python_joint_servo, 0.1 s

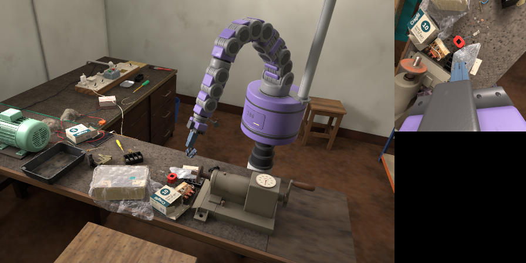R joints -3 17 3 28 4 -1 4, 609 29 177, 40 4 -91, -17 -98 -12, 1. Torso joints 186. Base. Camera 1290 944 938, -53 -67 -52, -81 58 7
arm.servo_j([-0.055, 0.289, 0.059, 0.481, 0.075, -0.023, 0.073])
arm.gripper.move(0.001)
torso.move(0.186)
base.move(0.000, 0.000, 0.000)

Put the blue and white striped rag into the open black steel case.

arm.servo_j([-0.055, 0.289, 0.060, 0.480, 0.074, -0.022, 0.073])
arm.gripper.move(0.000)
base.move(0.025, -0.031, 0.000)
